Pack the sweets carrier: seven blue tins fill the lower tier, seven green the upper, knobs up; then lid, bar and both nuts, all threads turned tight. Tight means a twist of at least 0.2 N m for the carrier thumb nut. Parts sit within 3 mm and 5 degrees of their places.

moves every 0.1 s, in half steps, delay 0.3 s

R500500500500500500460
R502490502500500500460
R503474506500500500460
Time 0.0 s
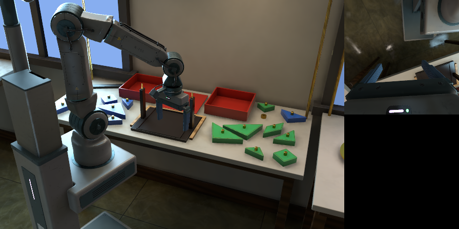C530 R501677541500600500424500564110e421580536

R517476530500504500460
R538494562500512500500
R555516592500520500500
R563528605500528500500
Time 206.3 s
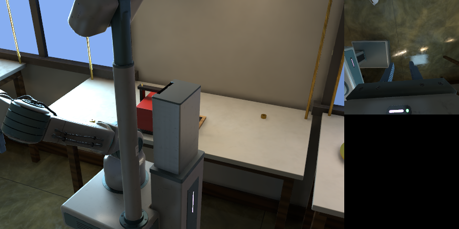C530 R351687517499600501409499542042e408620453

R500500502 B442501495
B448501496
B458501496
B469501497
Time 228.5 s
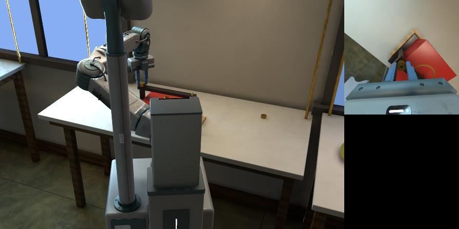C530 R467685643501600501593499536025e425639566

hold
R500500500500500500500
hold
hold
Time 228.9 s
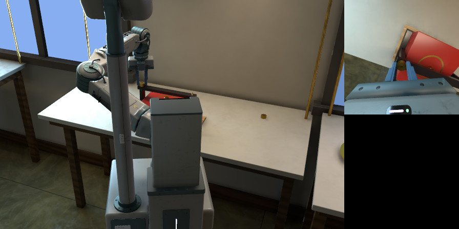C530 R467685643501600500600499509025e425641567

hold
R500500500500450500510
R500502498500402500500e507474491
R500502498500384500500
R500500500500382500500e511466491
R500498500500382500500
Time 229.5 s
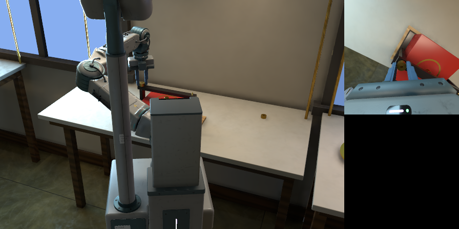C530 R467685643501600500594499533036e425639566

R500500500500384500500e515464492
R500500500500384500500
R502498500500384500500e519464492
R502498500500382502500
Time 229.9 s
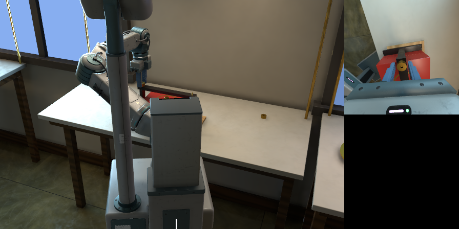C530 R467685643501600500535499594035e427632564

R500500500500382500500e525462493
R500498500500384500500
R498498500500384500500e527462493
R500498500500384500500
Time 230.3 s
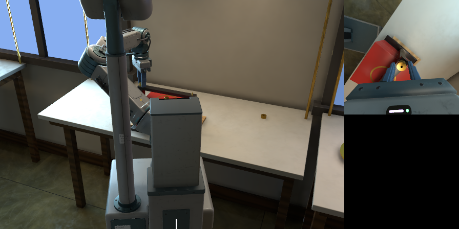C530 R467685643500600501450500587035e432624562

R500500500500384500500e533464495
R502500500500382500500
R502500500500382500500e537466496
R500498500500384500500
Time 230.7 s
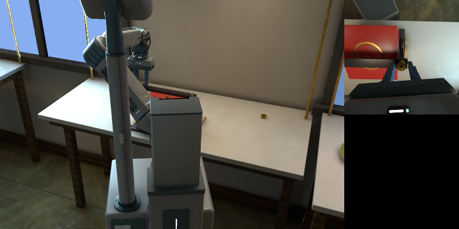C530 R467685643501600500401501517035e438615560

R500498500500384500500e536470498
R500498500500384500500
R500500500500384500500e538474500
R500500500500384500500
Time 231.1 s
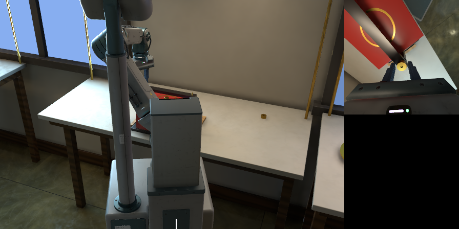C530 R467685643501600500424501435035e446607559

R500500498500382500500e536478502
R502498500500382500500
R500498500500392500500
R500498500500434500500
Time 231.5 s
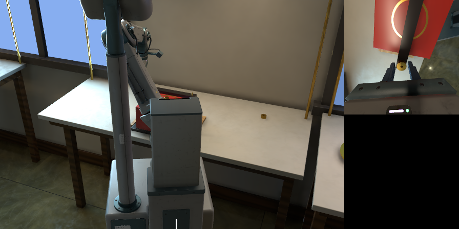C530 R467685643501600500502500400035e455602559

R500500498500476500500
hold
hold
hold
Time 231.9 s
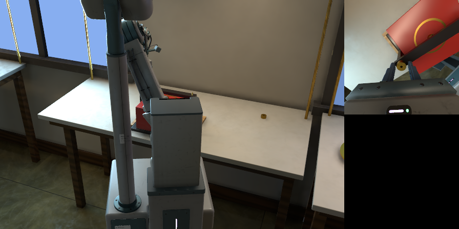C530 R467685643501600500560500420035e462598560

hold
R500500500500546500480e480510500
R500500500500590500500
R498500500500606500500e462520498
R500500500500608500500
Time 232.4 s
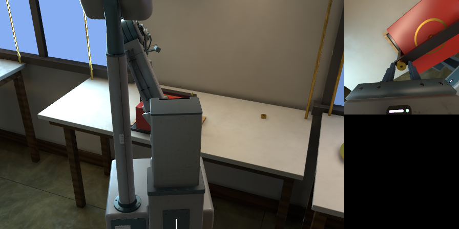C530 R467685643501600500557500418035e462598560

R500500500500608500500e462522500
R500502500500608500500
R500502500500608500500e462526500
R500502500500608500500
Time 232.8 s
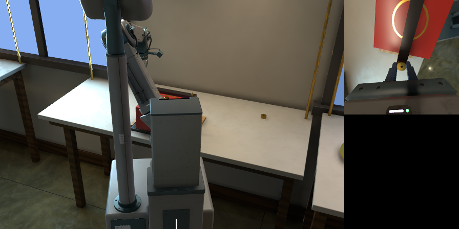C530 R467685643500600500482500402025e455601559

R500502500500608500500e462532502
R500502500500608500500
R500502500500608500500e463536504
R500502500498608500500
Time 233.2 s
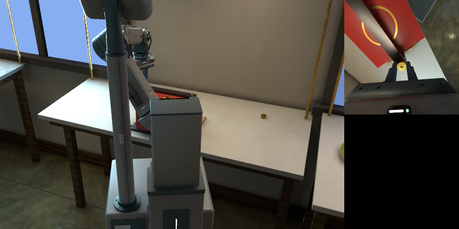C530 R467685643500600501416500446025e447607559

R500502500498606500500e467538507
R500502500500606500500
R500502500500608498500e471538507
R500502500500608498500
